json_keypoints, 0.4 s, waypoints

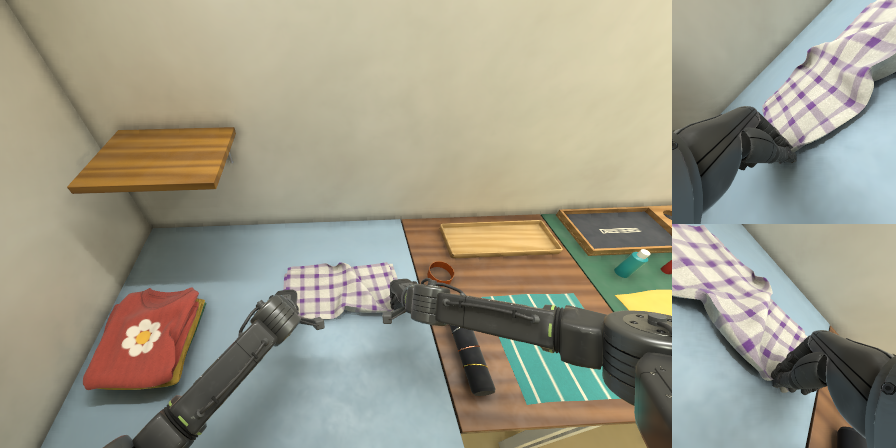R 527 -108 15, 0 0 -100, 97 25 0, 0, tips 11 34 106, 19 39 104, 5 42 107, -11 38 102, -24 40 92. L 476 146 14, 0 0 -100, -98 -20 0, 0, tips 13 -34 106, 15 -45 106, 5 -38 53, -9 -36 47, -18 -35 43. Base. Camera 134 7 706, 69 6 -72, 9 -100 0
{"right": {"points": [527.1, -107.6, 135.0, 517.5, -110.2, 15.0, 536.9, -105.2, 15.0], "thumb": [11.3, 33.9, 105.8], "index": [18.7, 38.6, 104.3], "middle": [4.6, 42.5, 106.7], "ring": [-11.0, 38.3, 102.5], "little": [-23.6, 40.0, 91.9]}, "left": {"points": [476.1, 146.1, 134.3, 466.5, 143.8, 14.3, 486.1, 147.7, 14.3], "thumb": [13.0, -34.1, 106.0], "index": [14.7, -44.9, 106.0], "middle": [5.0, -37.6, 52.9], "ring": [-8.8, -35.6, 46.7], "little": [-18.3, -35.1, 42.7]}, "base": [0.0, 0.0, 0.000]}

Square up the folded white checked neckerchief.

{"right": {"points": [548.6, -100.5, 254.9, 577.3, -92.7, 138.2, 595.4, -87.5, 144.7], "thumb": [13.9, 55.2, 98.0], "index": [16.8, 31.5, 101.2], "middle": [4.3, 34.1, 102.5], "ring": [-11.0, 38.2, 102.5], "little": [-23.5, 39.9, 91.9]}, "left": {"points": [470.6, 172.6, 255.6, 498.9, 180.7, 138.8, 517.1, 185.9, 145.3], "thumb": [14.4, -56.2, 98.2], "index": [16.9, -25.1, 98.1], "middle": [5.0, -37.6, 52.8], "ring": [-8.6, -35.5, 46.7], "little": [-17.8, -34.3, 43.2]}, "base": [-0.1, 0.0, 0.000]}
